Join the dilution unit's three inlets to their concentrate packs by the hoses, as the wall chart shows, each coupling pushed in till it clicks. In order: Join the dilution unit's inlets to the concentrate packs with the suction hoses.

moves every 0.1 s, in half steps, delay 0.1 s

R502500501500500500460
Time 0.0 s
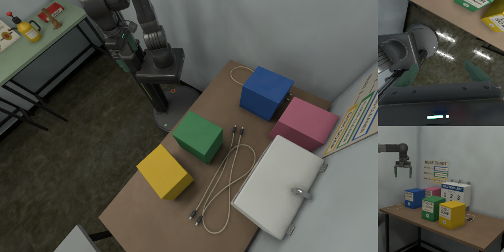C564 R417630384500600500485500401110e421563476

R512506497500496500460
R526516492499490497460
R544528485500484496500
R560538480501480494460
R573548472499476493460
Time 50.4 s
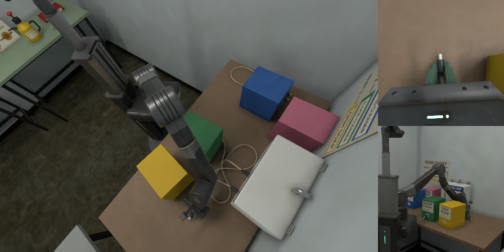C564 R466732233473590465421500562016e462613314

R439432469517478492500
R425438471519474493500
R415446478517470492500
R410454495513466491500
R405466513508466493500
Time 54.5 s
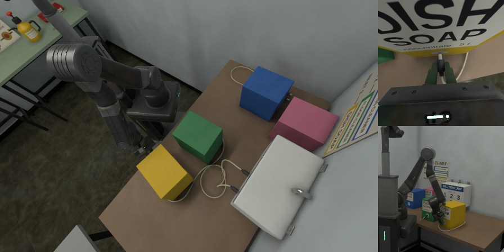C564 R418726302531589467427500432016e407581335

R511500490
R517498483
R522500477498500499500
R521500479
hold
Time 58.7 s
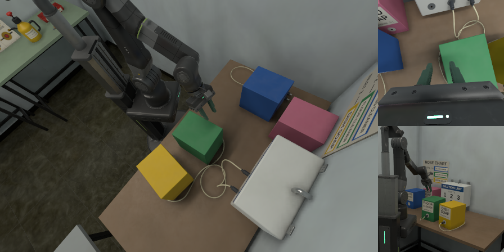C564 R499673335531590470430501429039e420562393

R593500550503496499500
R593500552
R592498554
R589500555503498499500
R588500557
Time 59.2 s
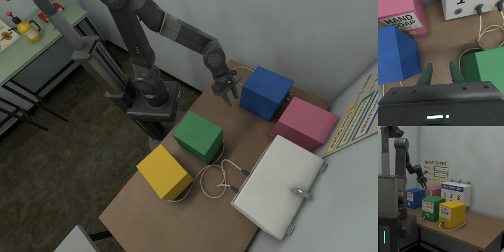C564 R524672349532591471431501428039e435564391

R588500557501498498500
R587500559501496498500
R586500560
R586500560
R584500561501498498500
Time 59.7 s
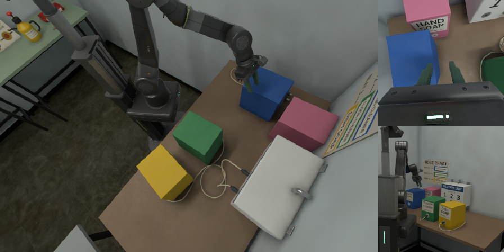C564 R548672366533591473433502426039e452568394

R584502561501496498500
R584504561
R584508561502498496500
R584510561
R583514559501496498500
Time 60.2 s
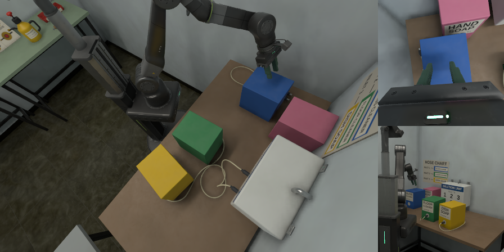C564 R572674383534590474434503425039e469576401

R584522557499496497500
R581534553502496496500
R578546545502496496500
R570560535503496499500
R559576521501494503500
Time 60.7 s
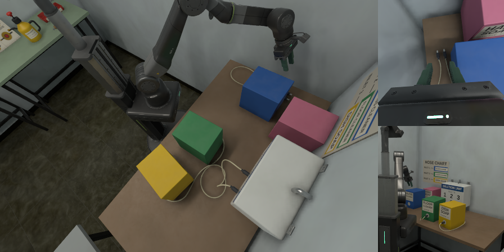C564 R594683397536590475436504423039e488590409

R548586505500494504500
R537594493502494505500
R526592486502494505500
R518586486500496504500
R510574489500498504500
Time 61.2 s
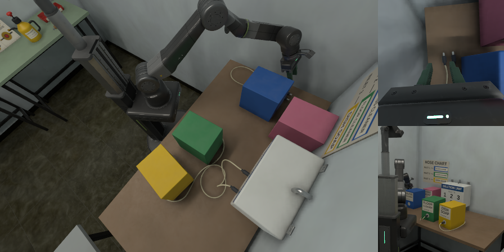C564 R606708397532592478440501420039e504609411

R504562491
R502548492500498500500
R500536496
R499522497500500500500
hold
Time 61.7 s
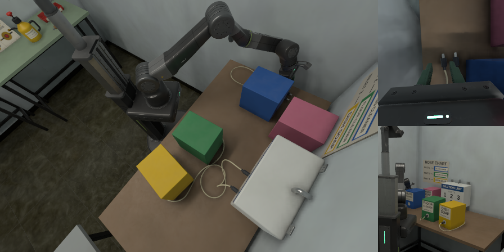C564 R607723396531593478441500419039e511619410

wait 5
R499498497
hold
hold
R496498498
hold
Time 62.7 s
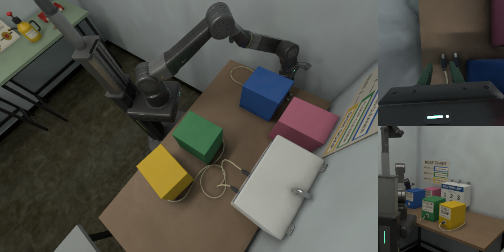C564 R607723396530593478441500419039e511620410

R498500499
R498516499500498500500
R497530496500496500500
R497538496
R499536497
R498528499
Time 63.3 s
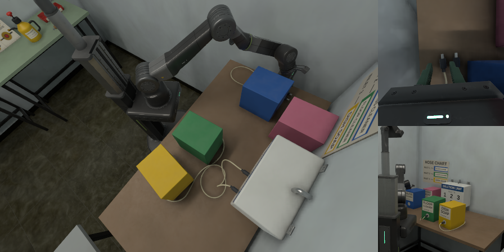C564 R607729395531593478442500418039e513623410

R498522499
R498516499
R498512499
R498510499
R498508499
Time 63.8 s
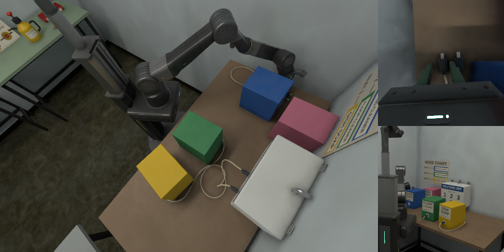C564 R607735395531593478442500418039e514627410

R498506499
R498506499
hold
hold
R498504499500500500461
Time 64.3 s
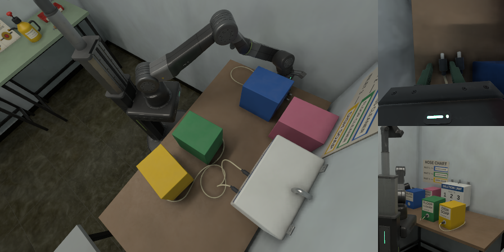C564 R607737395531593478442500418039e515628411

hold
hold
hold
hold
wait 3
R496492500
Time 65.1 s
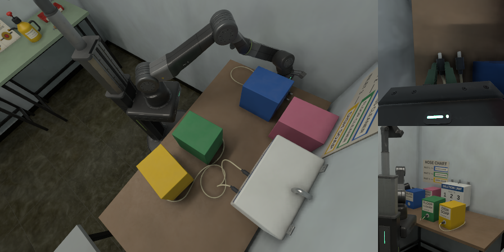C564 R607737395531593478442500418016e515628411

R494474504
R483450517498500499500
R467438533495500496500
R451438548492500494500
R440446558492500494500
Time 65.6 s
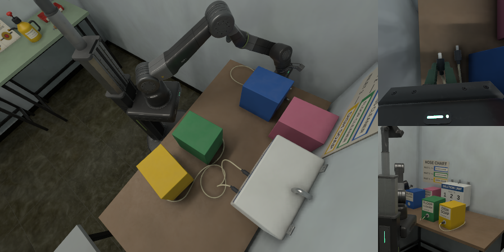C564 R602727400533591476442499418016e511620413

R432452561491502496500
R427454561491502500500
R421454556492500503500
R415456549491500505500
R408460536493502506500
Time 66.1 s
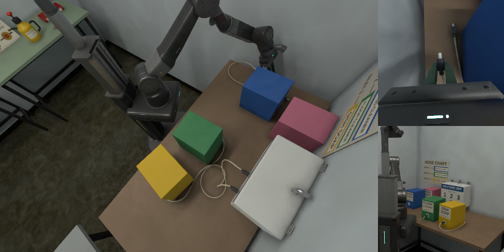C564 R583714416534589468442493419016e497603422

R401466527497502507500
R398470510496500509500
R394476495496500509500
R396482478498500508500
R400488460499500506500
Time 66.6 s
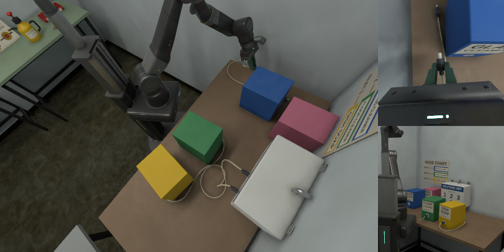C564 R556706420529589464443486419016e480589425

R407492443499500506500
R415496431499502506500
R424496422
R432498415498500504500
R441498408498500504500
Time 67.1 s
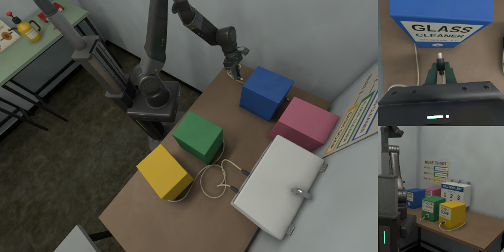C564 R533704403525590463443483420016e468578416

R450498404498500504500
R463498401496500503500
R473500397496500503500
R486500394496500503500
R493498393496502503500
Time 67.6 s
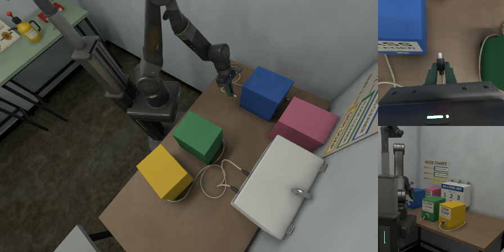C564 R523704376522590462444480420016e464574403

R500498392495502502500
R508500393495502502500
R513500393494502504500
R514498394494502504500
R514498394494502504500
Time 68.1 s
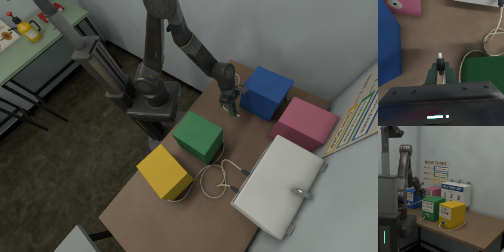C564 R525705347518589458443475421016e468575388

R516498395494504504500
R519500394493504506500
R521502395493504506500
R522506402494502504500
R523510414495502502500
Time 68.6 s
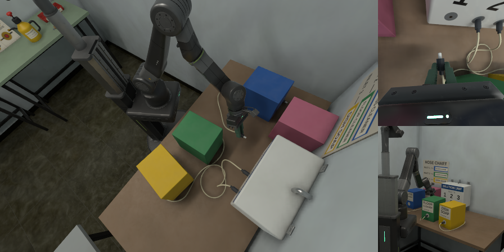C564 R530705318513588454442469425016e474581374

R525514428495502502500
R525518443
R521518459
R517514473
R511510485
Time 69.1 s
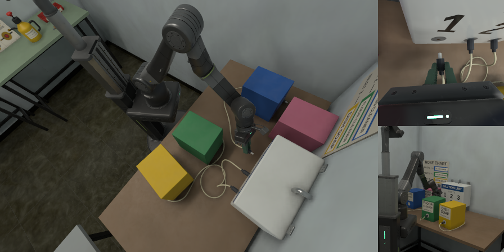C564 R536710301511587452442466426016e481589364

R504504495
hold
hold
R499498502
hold
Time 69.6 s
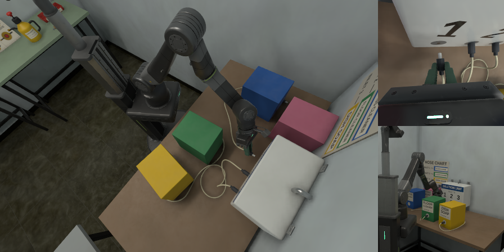C564 R537711300511587451442466426016e483591363

hold
R500498504
hold
hold
hold
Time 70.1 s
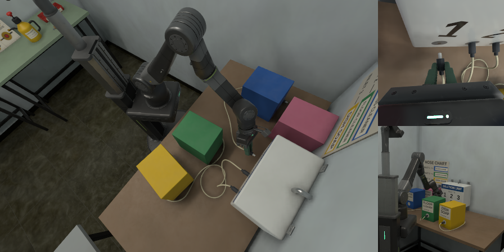C564 R537711300511587451442466426016e483591363

R507498494
R515498487
R516498485
R512498488
R511498492
R511498492
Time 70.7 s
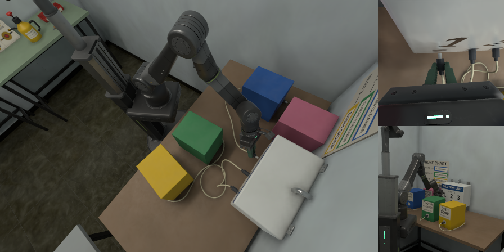C564 R541711297511587452442466426016e485593362

R511498492
R511498492
R513498491
R514498489498500499500
R517498488
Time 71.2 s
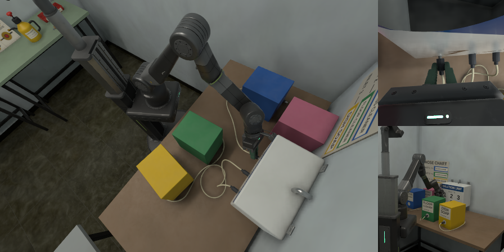C564 R543711296511587452442466426016e486594361

R518498486
R517498488
hold
hold
R504498497
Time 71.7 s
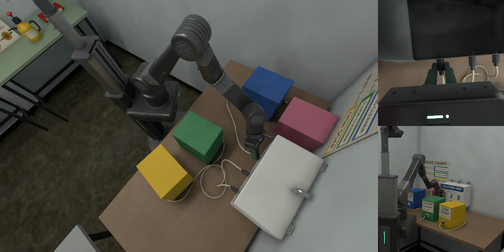C564 R544711295510587452442466426016e487596361

R496498503
R494498504
hold
hold
R496498503500500500513
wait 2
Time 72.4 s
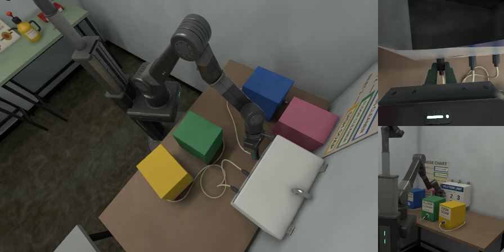C564 R544711295511587451442466426016e486595361

hold
hold
hold
R498488508
R496472518
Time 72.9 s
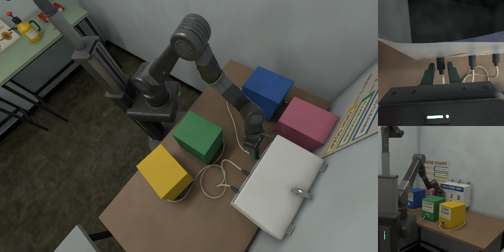C564 R544711295511587451442466426029e486595361

R498454537502498501500
R507442556503496499500
R517438572504492497500
R529442584505488498500
R537448590507488499500
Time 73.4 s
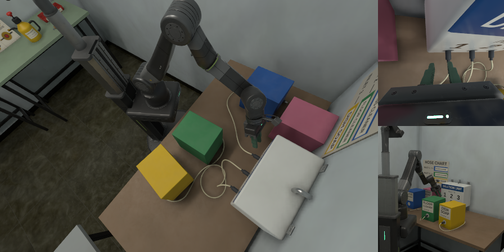C564 R546698309514587454445468423029e480586370

R541452592509486500500
R543452593509486500500
R543456593507486499500
R544458594508484497500
R544460596508484497500
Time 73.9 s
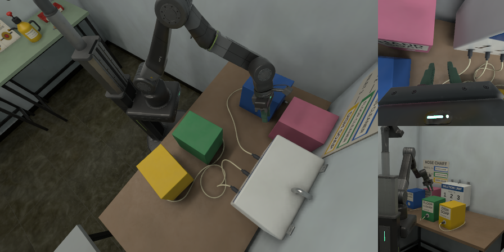C564 R558685334521590462456474414029e476581382

R545462596507486499500
R545470596509486500500
R545478592509486500500
R540482585506488501500
R533486575504492500500
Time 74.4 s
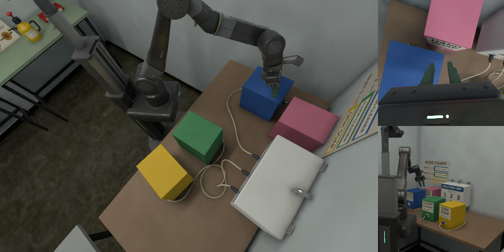C564 R571677360526592472467481407029e475580392

R528492562503494499500
R522496548
R516498536
R509496522
hold
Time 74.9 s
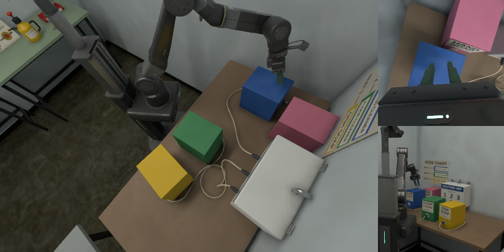C564 R577676374527593474471482406029e479582398

hold
R496500498
hold
B497501500
B488504500
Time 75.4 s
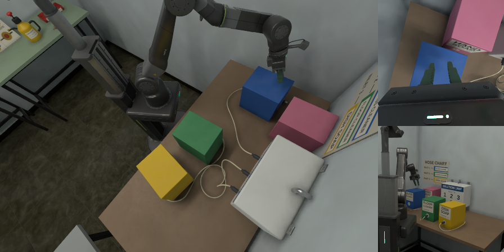C564 R577676374527593474471482406029e479582399

B474509500
B461513500
R494494504 B451517500
B445519500
B444519500
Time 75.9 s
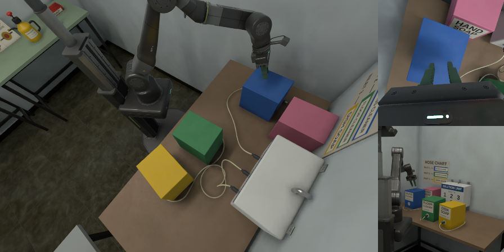C564 R560676383527593474471482406029e464582406

B446518501
B451517501
B460514500
B472510500
R502502496502500501500 B485505500
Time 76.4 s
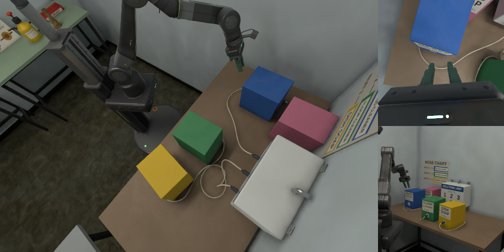C564 R535675397527593474471482406029e439582420

hold
hold
hold
hold
hold
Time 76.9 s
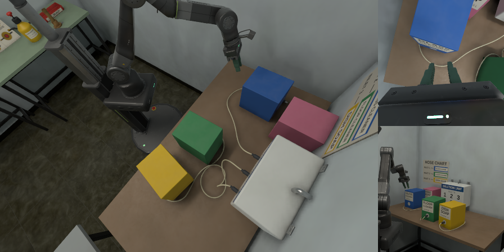C564 R534676397527593475471483406029e435582422

hold
hold
R501516507503496499500
R506534516506490501500
R512552526508484502500
R516566532509482500500
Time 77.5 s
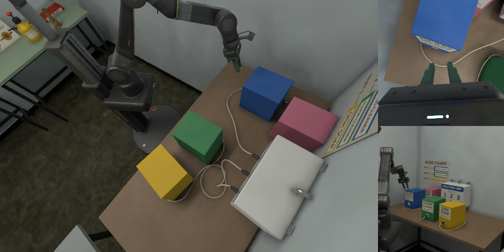C564 R534680399527594478474485405029e437583422

R518578537512478499500
R522584539511476501500
R526586534511476501500
R528584529511476501500
R525576516510480502500
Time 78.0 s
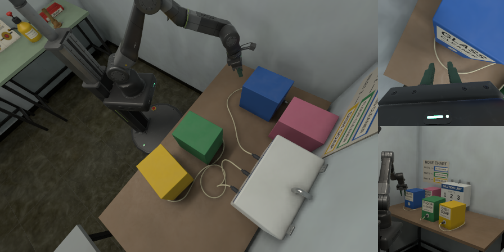C564 R540701409529595492495493400029e448593423

R522566506509486504500
R514558502505492503500
R506548501503496499500
R500536500
R498526499
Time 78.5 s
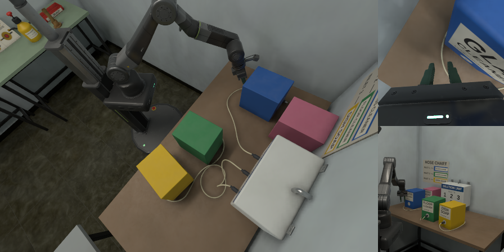C564 R546719411528596501506500400029e458604422

R497512501
R497502501
hold
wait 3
R497498496
hold
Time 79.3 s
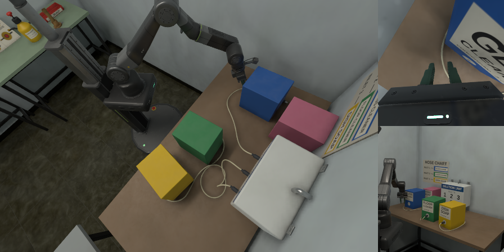C564 R546723411528596502506500400029e460606422

hold
hold
R500514500500492500500
R503530499502486501500
R504538497502488501500
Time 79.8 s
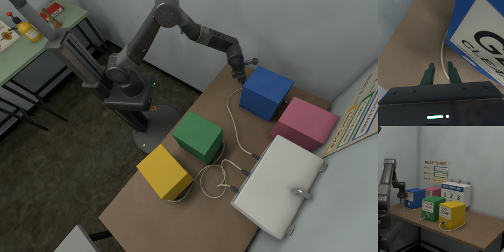C564 R546725411528596503510500401029e460607422

R502534496500492500500
R499530497
R498522499
R498518499
R497514501
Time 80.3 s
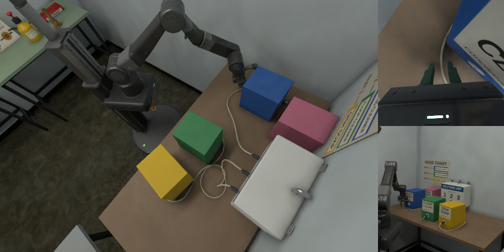C564 R547734411527596504515500401029e464613421

R498510499
R498508499
R498508499
R497506501
hold
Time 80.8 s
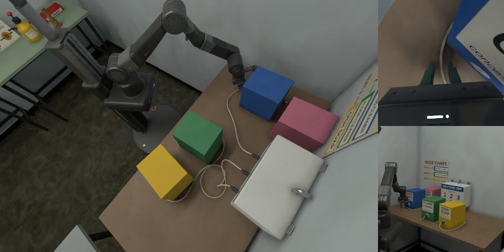C564 R547737411527596504515500401029e466615421

hold
R498500499500500500470
hold
hold
hold
hold
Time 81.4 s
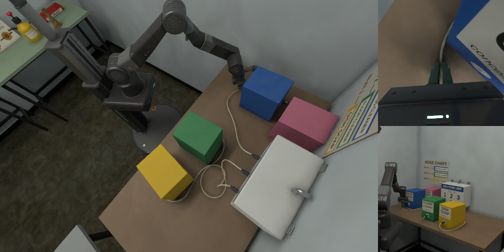C564 R547737411527596504515500401004e466615421

R500500500
R490496498
R472488494499500502500
R450480488499500506500
R433476482498500508500
R419480480499500511500
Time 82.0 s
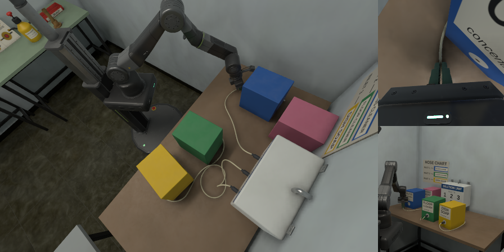C564 R541735409525597504515500401004e463611421

R413486479499500511500
R413490479498500510500
R412494476498502510500
R412496476499502511500
R411500478499500513500
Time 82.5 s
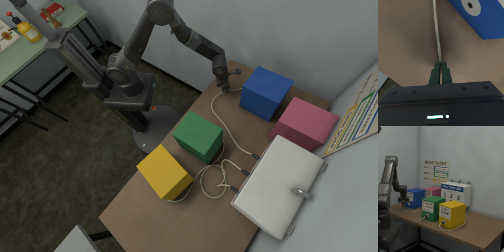C564 R518732403516599502515500401004e455600418

R413502479499500513500
R417504479498500510500
R425508480498502508500
R436510485498502508500
R450512488499500506500
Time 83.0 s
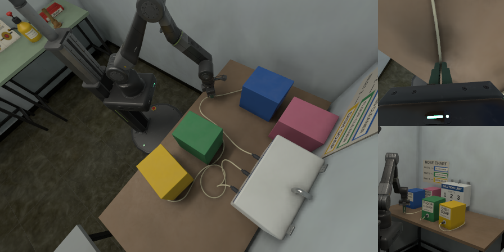C564 R496733397507600501514500401004e449594414

R465512490500500504500
R478508494
R489504499499500502500
R496500500
hold
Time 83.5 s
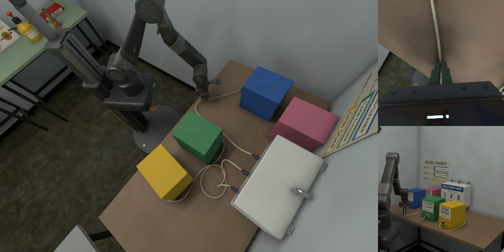C564 R488735395503600501514500401004e449594413

hold
hold
hold
hold
hold
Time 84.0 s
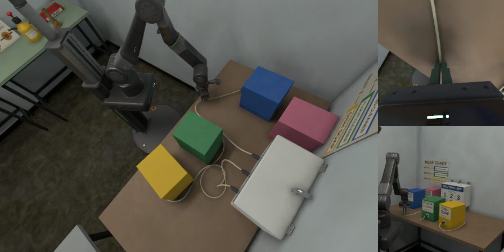C564 R488735395503600501514500401004e449594413

hold
hold
R497498501500500500540
R497498501500500500540
R500498500500500500540
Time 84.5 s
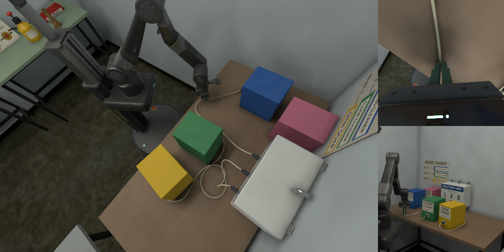C564 R488735395503600501514500401004e449594413

R500500500500500500540
R498500499500500500521
hold
R497496501
R499480502
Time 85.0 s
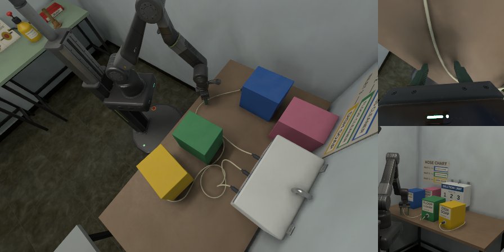C564 R488735395503600501514500401060e449594413

R504460502501500498500
R518446504501498494500
R533442509502496492500
R559448516501494487500
R582458523502492481500
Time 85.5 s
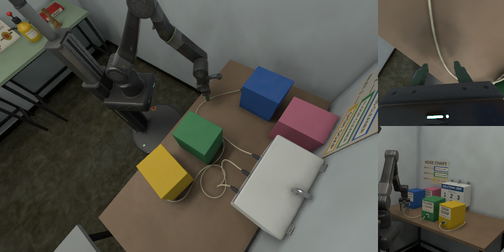C564 R492725396506600501515500401060e442588414

R597468528505490480500
R601472530505488480500
R603474531505488480500
R601476530505490480500
R602480528505490480500
